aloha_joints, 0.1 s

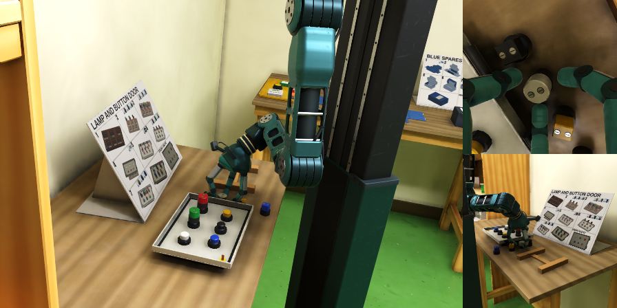R joints 103 -19 114 54 -101 91, 162 -187 29, 24 1 -97, -97 9 -24, 43, tips 0 -30 152, 26 15 152, -26 15 152. Torso joints 795. Base. Camera 648 868 696, -39 -82 -42, -92 39 9
[1.801, -0.324, 1.995, 0.949, -1.768, 1.591, 0.29, 0.000, -0.030, 0.152, 0.026, 0.015, 0.152, -0.026, 0.015, 0.152, 0.795, 0.000, 0.000, 0.000]

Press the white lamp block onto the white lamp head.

[1.802, -0.326, 1.996, 0.949, -1.764, 1.592, 0.24, 0.000, -0.025, 0.152, 0.020, 0.012, 0.152, -0.020, 0.012, 0.152, 0.795, 0.000, 0.000, 0.000]
